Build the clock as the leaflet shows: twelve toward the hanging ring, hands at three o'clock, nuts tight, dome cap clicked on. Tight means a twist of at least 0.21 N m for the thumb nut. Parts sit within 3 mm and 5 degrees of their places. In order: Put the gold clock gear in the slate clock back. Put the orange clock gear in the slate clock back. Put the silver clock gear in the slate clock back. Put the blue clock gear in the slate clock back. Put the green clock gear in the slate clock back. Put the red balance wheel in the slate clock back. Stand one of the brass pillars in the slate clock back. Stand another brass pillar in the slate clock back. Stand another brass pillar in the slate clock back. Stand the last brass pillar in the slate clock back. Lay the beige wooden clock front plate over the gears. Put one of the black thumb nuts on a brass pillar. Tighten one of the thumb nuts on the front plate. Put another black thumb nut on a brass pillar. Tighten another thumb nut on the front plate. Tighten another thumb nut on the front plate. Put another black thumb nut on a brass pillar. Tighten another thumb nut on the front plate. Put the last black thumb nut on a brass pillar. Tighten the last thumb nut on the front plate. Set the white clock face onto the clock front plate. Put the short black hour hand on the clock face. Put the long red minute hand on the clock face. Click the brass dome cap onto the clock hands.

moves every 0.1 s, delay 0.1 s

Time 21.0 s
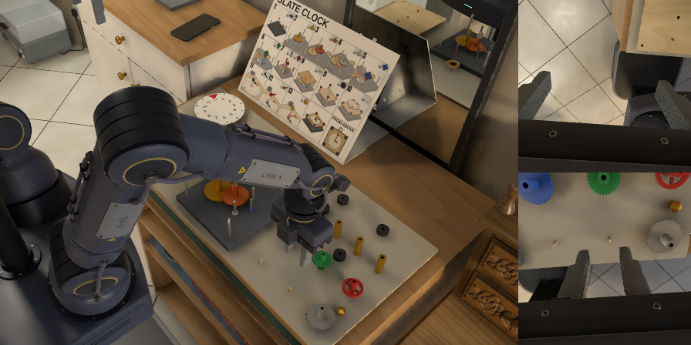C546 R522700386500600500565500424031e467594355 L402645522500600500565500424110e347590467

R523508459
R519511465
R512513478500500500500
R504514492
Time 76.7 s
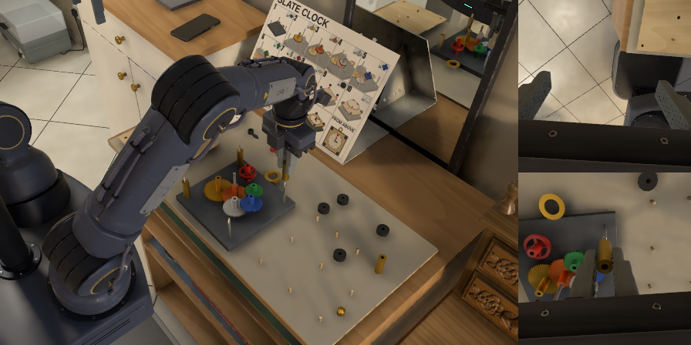C546 R516694442500600500565500424015e480601381 L402645522500600500565500424110e347590467

hold
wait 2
R499500499
R500502499
R500503500
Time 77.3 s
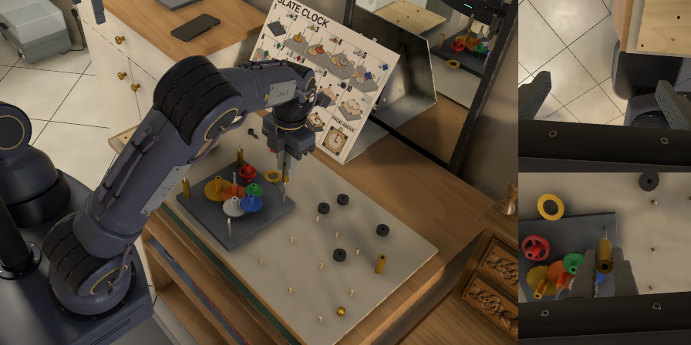C546 R517695442500600500565500424015e480601381 L402645522500600500565500424110e347590467

R500504500
R499504499
R499504498
R500503499
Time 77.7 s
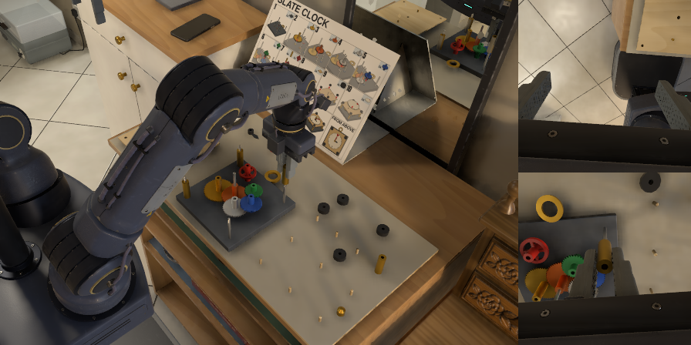C546 R517697442500600500565500424015e481602382 L402645522500600500565500424110e347590467

hold
hold
hold
R499507499
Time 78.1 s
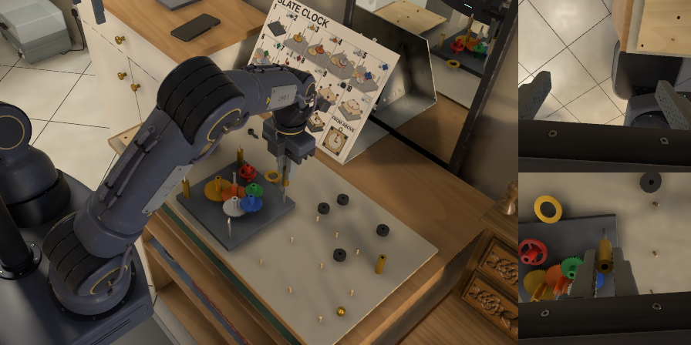C546 R517698442500600500565500424015e481602382 L402645522500600500565500424110e347590467

R499515499
R499520499
R500521499
R500521499e510509505
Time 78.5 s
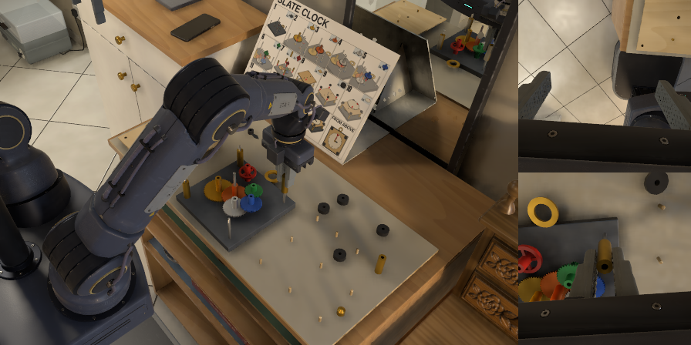C546 R517705442500600500565500424015e483603384 L402645522500600500565500424110e347590467

R499519499
R499513499
R500508499500500500514
R500503499500500500511
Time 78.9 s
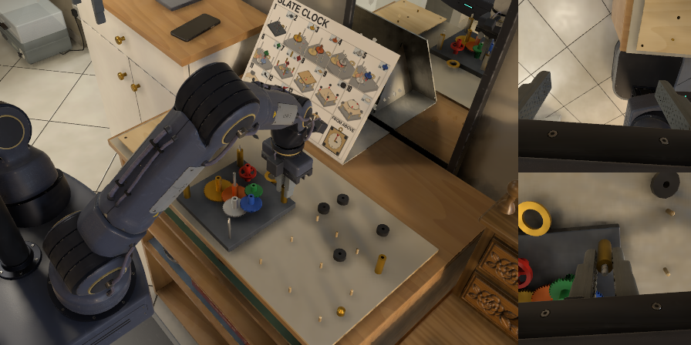C546 R517712442500600500565500424015e486607386 L402645522500600500565500424110e347589467

hold
hold
hold
hold
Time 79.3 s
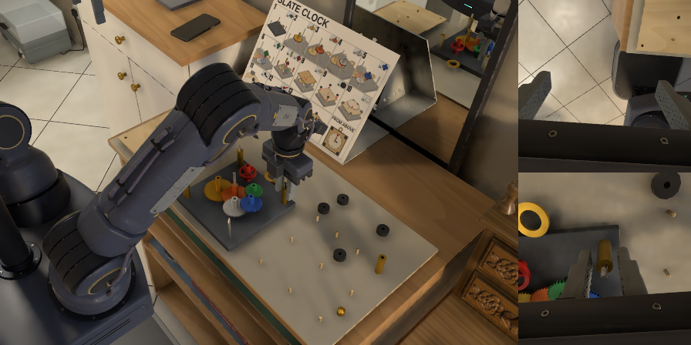C546 R517713442500600500565500424026e487607387 L402645522500600500565500424110e347589467

R499500500
hold
hold
hold
R499488499
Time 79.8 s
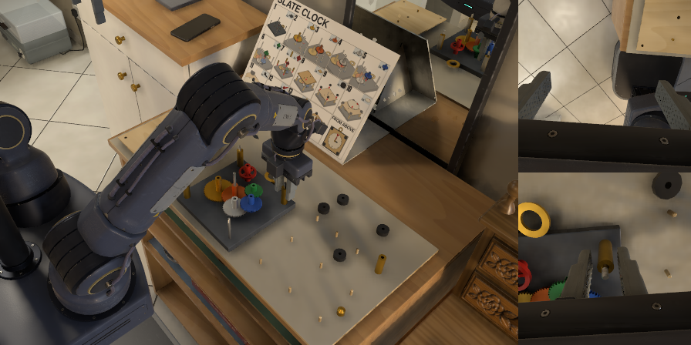C546 R517713442500600500565500424026e487607387 L402645522500600500565500424110e347589467

R500476498500500500506
R505467494
R511463489
R521472479
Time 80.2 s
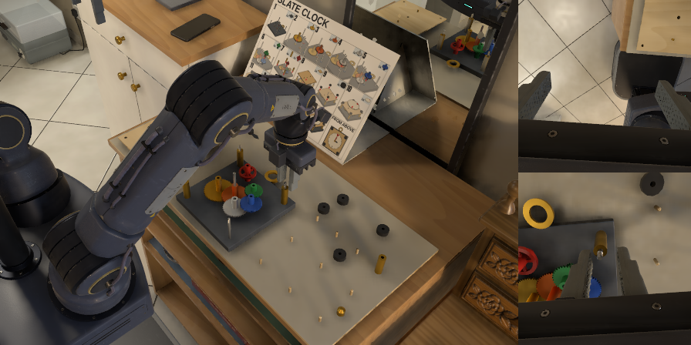C546 R518702440500600500565500424026e484604383 L402645522500600500565500424110e347589467

R530486470
R535497466
R536501465
R536503465
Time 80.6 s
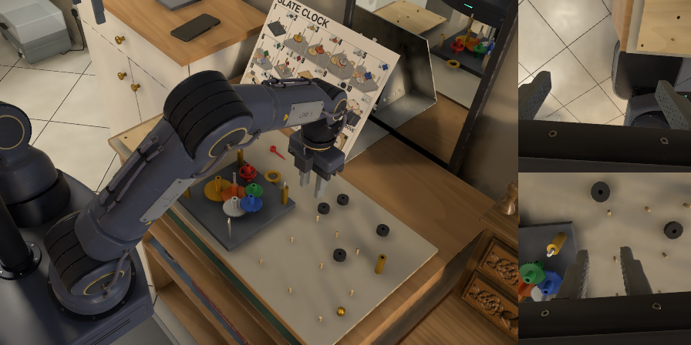C546 R532697428500600500565500424032e484603376 L402645522500600500565500424110e347589467

R536503466
R536503465
R535502466
R535502466
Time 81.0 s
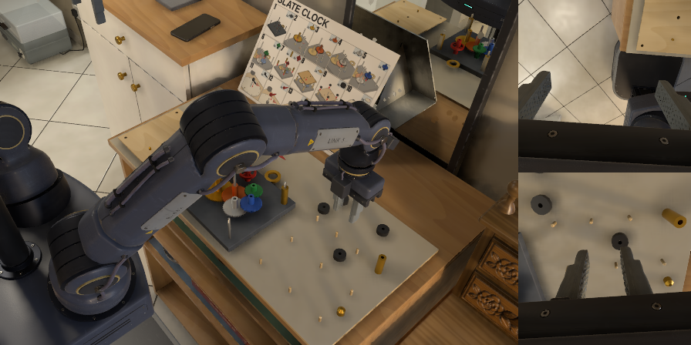C546 R548698413500600500565500424032e489607372 L402645521500600500565500424110e347589467

R535504466
R529510472
R523516477
R513517487
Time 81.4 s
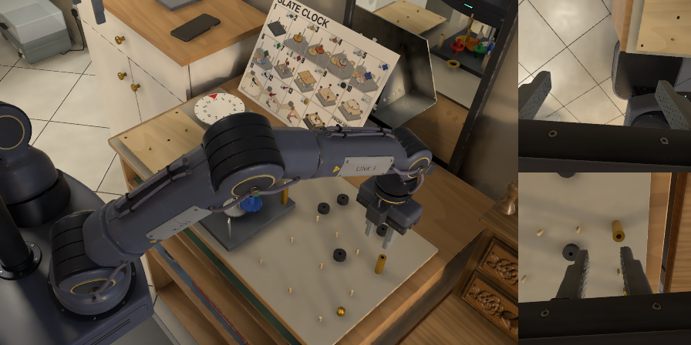C546 R562702399500600500565500424032e495613369 L402645521500600500565500424110e347589467

R504514495
R500508499
hold
hold
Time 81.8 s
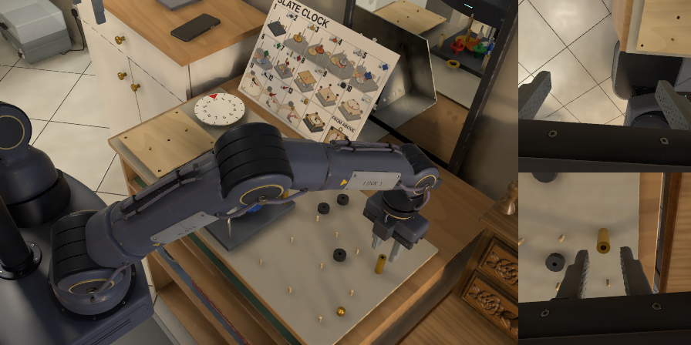C546 R565707397500600500565500424032e499617368 L402645521500600500565500424110e347589467

hold
R499510500
R499521501
R499523501
R499518500
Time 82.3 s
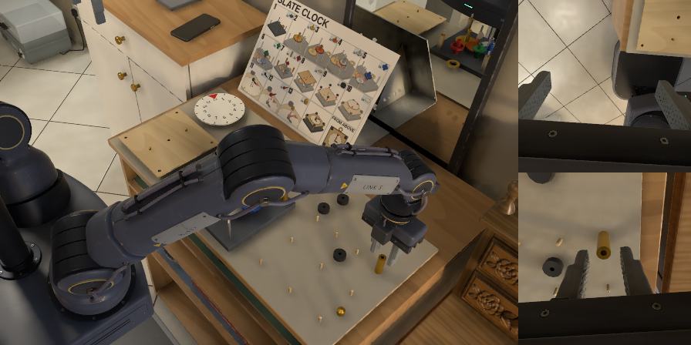C546 R565712397500600500565500424032e500619369 L402645521500600500565500424110e347589467

R499509499
hold
R499499500
R499499500500501500468
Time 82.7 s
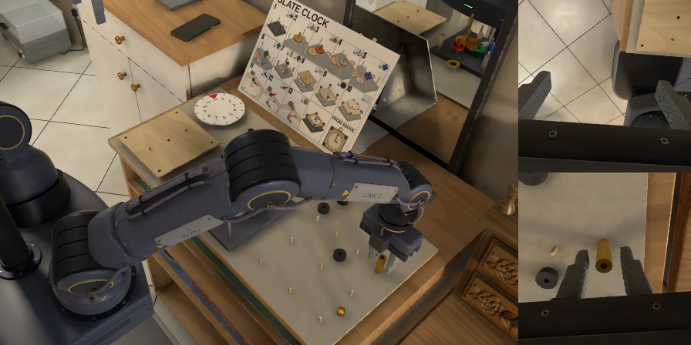C546 R565717397500600500565500424032e501621369 L402645521500600500565500424110e347589467

hold
hold
hold
hold
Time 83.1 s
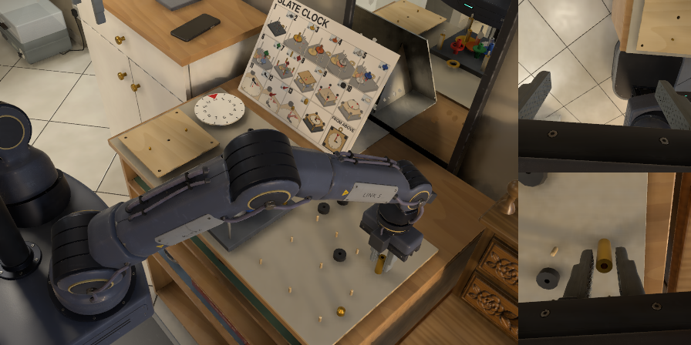C546 R565717397500600500565500424016e501621369 L402645521500600500565500424110e347589467

hold
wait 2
R499488500 L503508494501507500460
R496477501 L508517487502515500460
R481475504 L512525480504522499460
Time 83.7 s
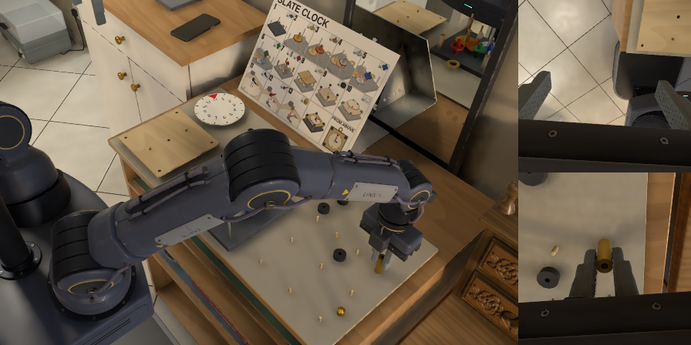C546 R565715397500600500565500424015e501620369 L403647521500600500561500421110e346589466

R464479508e478474491 L515531475505527499500
R454482510 L517535473505530499460
R451485511 L518536472505532499500
R449486511 L519537472505533499500
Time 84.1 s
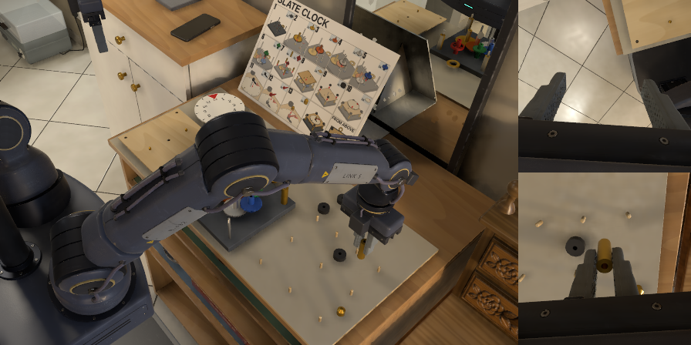C546 R552706400500600500565500424015e492610366 L410660511502600507527506404072e344590464

R450487511 L519537472505532499500
R451487511 L518536472505531499500
R451487511 L519536471505531499500
R450486511 L519537471505532499500
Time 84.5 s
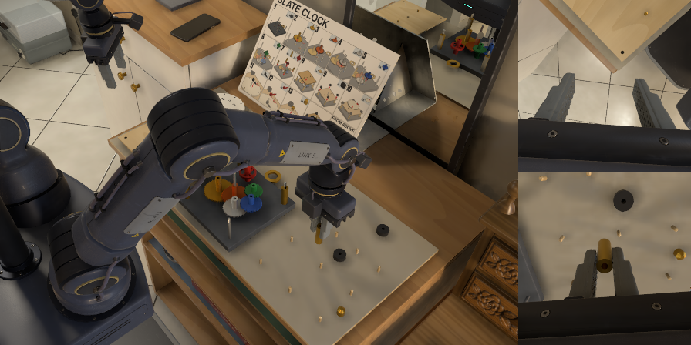C546 R530701406501600500565499424015e479599363 L419677498507599512478514403061e346590466

R450486511 L518537472505532499500
R451487511 L516539476505530499500
R450487511 L514542479505527499500
R451487511 L510542485503517499500
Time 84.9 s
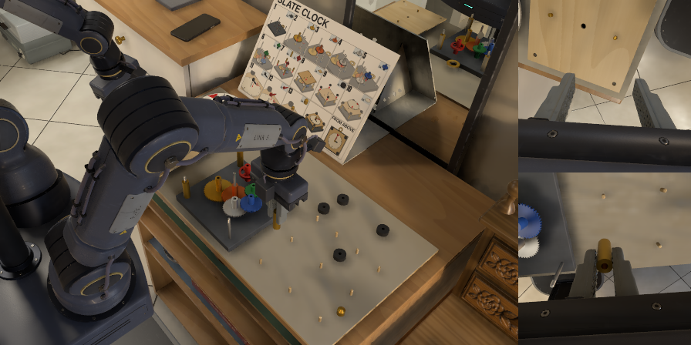C546 R508695411500600500565500424015e467593359 L427694487514598515436521426061e355590473

R456489510 L505539491
R465495508 L502531494499501500500
R475501505 L500519497
R486507502 L499508500
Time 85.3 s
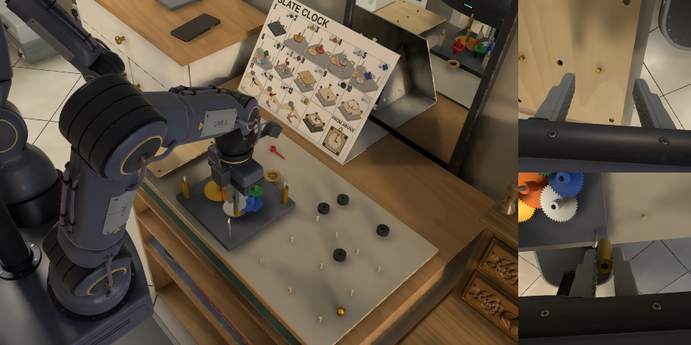C546 R489691415500600500565499424015e460591356 L430711482517598514425522438061e372592481

R494510500 L499502500
R499507500
hold
hold
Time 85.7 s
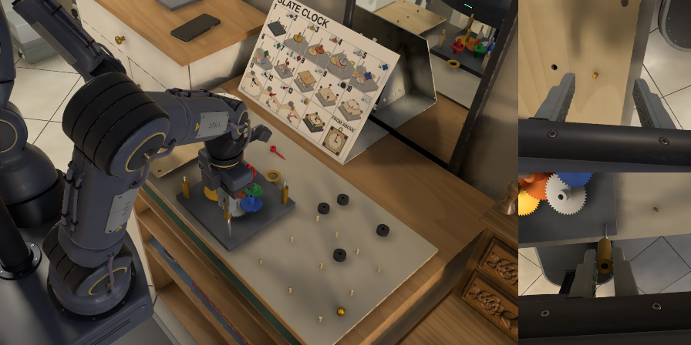C546 R486694416500600500565500424015e461591357 L430713482517598514425522437061e374593482

hold
hold
hold
L499499500
hold
L499499500
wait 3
R499501500
R500503500
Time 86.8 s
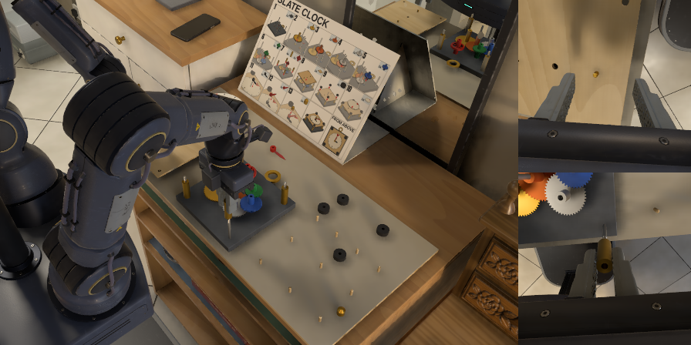C546 R486694416500600500565500424015e461591357 L430713482517597514425522437061e374593482

R500504500
R499504500
R499504499
R499503499
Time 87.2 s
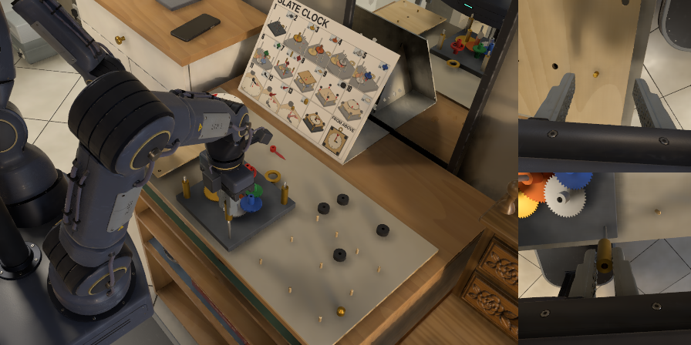C546 R486696416500600500565500424015e462591358 L430713482517597514425522437061e374593482

R499502499
hold
hold
R500499500
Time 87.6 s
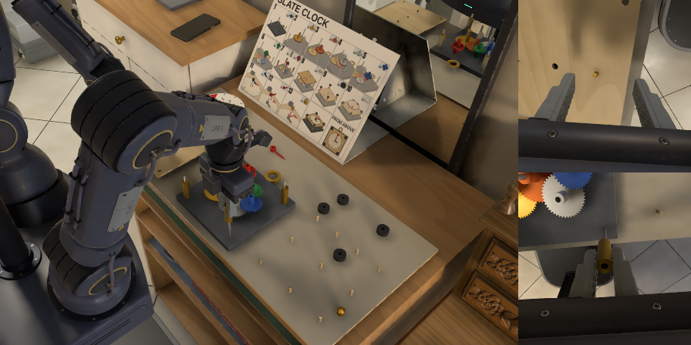C546 R486698416500600500565500424015e463591358 L430713482517598514425522437061e374593482

R500500500
R499507500
R499515499
R499520499 L499500500
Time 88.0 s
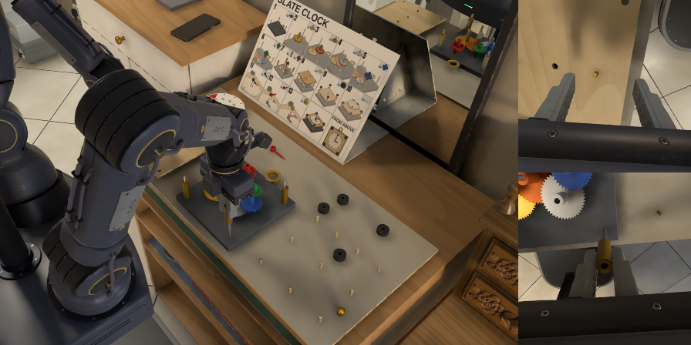C546 R486700416500600500565500424015e463591359 L430713482517597514425522437061e374593482

R499522500
R499521500
R499519499
R499514499
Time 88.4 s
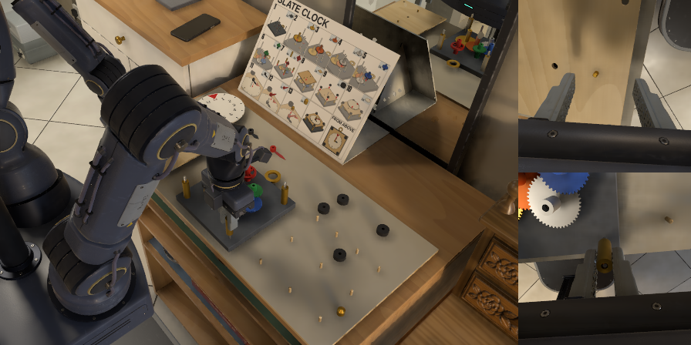C546 R486710416500600500565500424015e469593365 L430713482517598514425522437061e374593482

R499508500500499500514
R499503500500499500511
hold
hold
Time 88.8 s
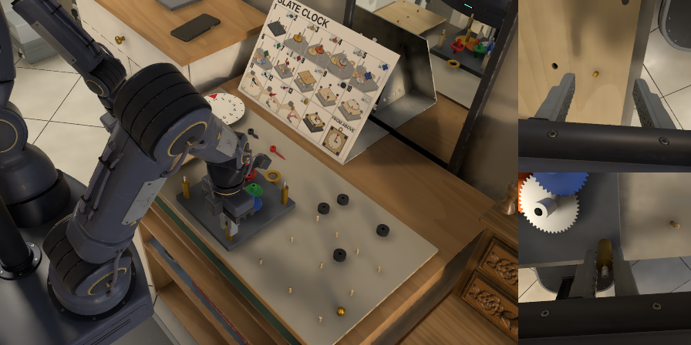C546 R486713416500600500565500424015e472595368 L430713482517597514425522437061e374593482

hold
hold
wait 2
R499488499 L499509500
R500474499 L499518500500499500500
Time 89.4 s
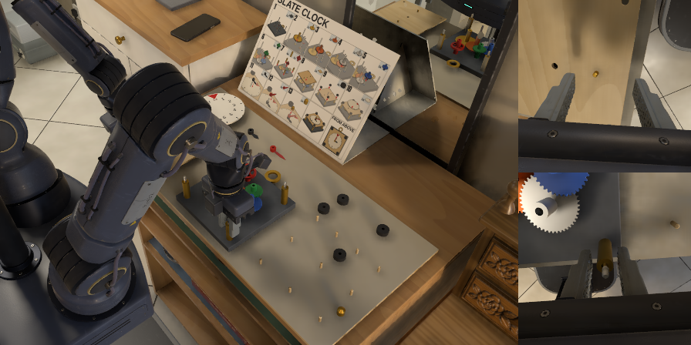C546 R486713416500600500565500424026e472594367 L430713482517597514425522437061e374593482

R504461499 L499518499
R508454499501497500482 L499514499500500500460
R512458499504482500500 L499508499500500499460
R515467499506464499500 L499502500501500499460
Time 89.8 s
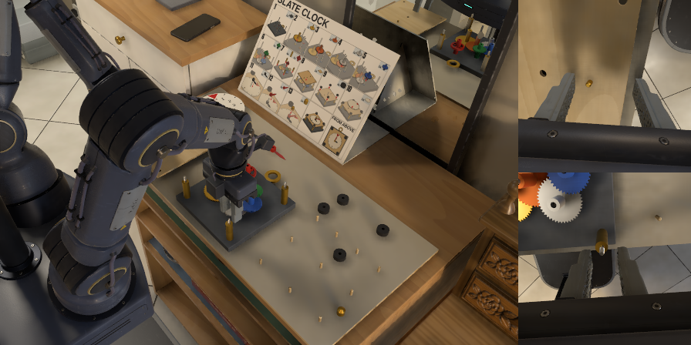C546 R488698416500600501567500425026e463591358 L430720482517598514426522437061e382595484

R518474499508455499500
R520477499509453500500 L499499499500500500460
R522479499509453499500 L499500499500500500490
R522479498509452499500 L499500500500500500490
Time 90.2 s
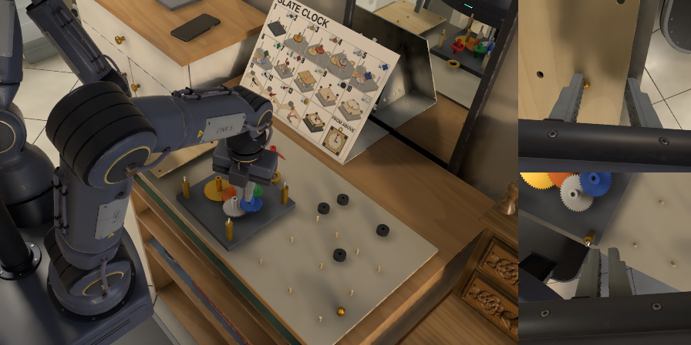C546 R496685416497599512597506478006e458590352 L430721482518597515426523437043e383595484

R521480498508453499500 L499500500500500500490
R521481498508455499500
R516485498507464499500
R510491498505477499500
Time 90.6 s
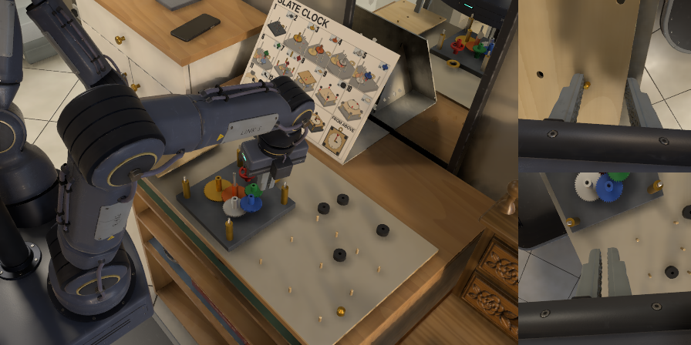C546 R506676415487597519588503547006e461591353 L430721482518597515426523437043e383595484

R504495499502488499500
hold
R499499500500499500500
hold
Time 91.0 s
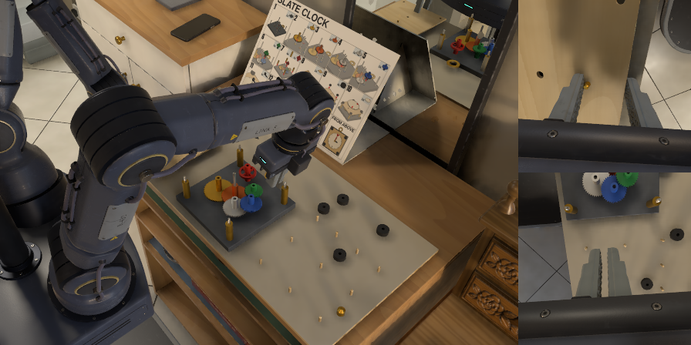C546 R509674414483597520576500565006e463592353 L430721482518597515426523437043e383595484

hold
L500488500
L501475498
L506463492
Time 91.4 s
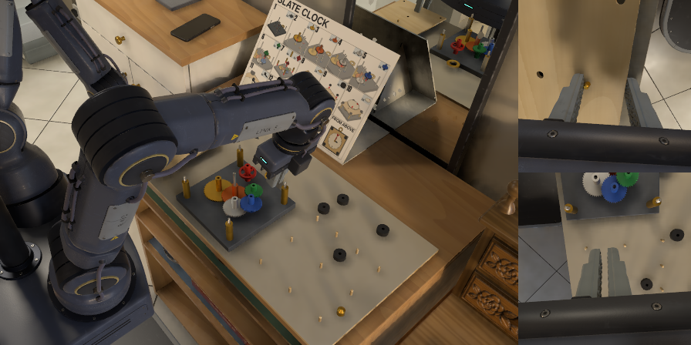C546 R509674415483597520575500566006e463592353 L430719482517597515426523437043e381595484

L513458484
L523465474
L530476466
L533484462
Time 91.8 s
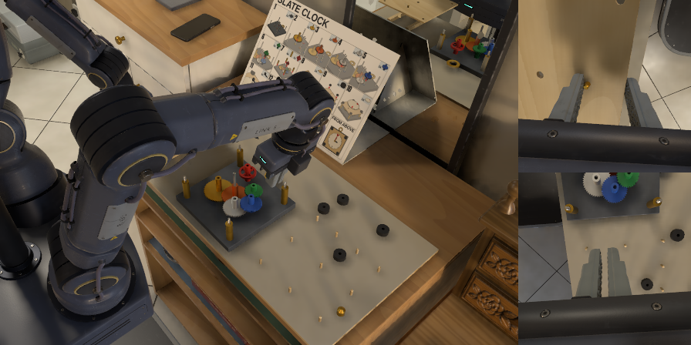C546 R509674414483597520575500566006e463592353 L436703475517597515426523437043e371591479

L535488460
L534490460
L534490461
L535490460
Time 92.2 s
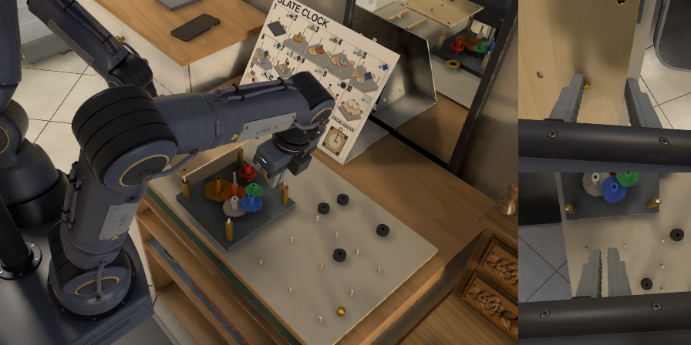C546 R509674414483597520575500566006e463592353 L451698459517597515426523437043e385592476

L535490460
L533490461
L531491463
L524496472
